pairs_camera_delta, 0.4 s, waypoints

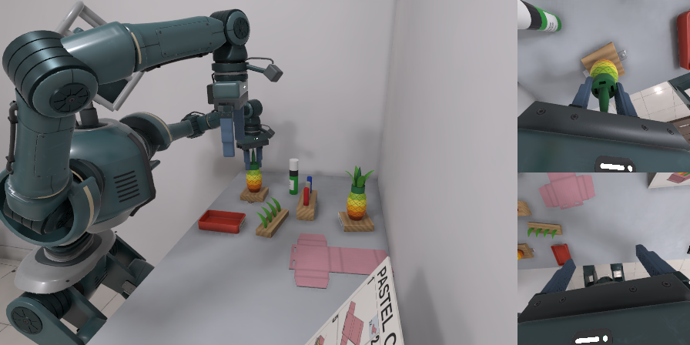R -48 -62 669, 3 93 35, -11 36 -93, 110. L -19 -27 1230, 3 93 36, -82 23 -53, 39. Base. Camera 535, -3 -94 -35

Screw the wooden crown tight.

R: position x=+0 y=+0 z=+0 | L: position x=+0 y=+0 z=+0 rotation rx=+0.0 ry=+0.3 rz=+0.1 grip=+14 | base forward=+0 left=+0 turn_left=+0.0
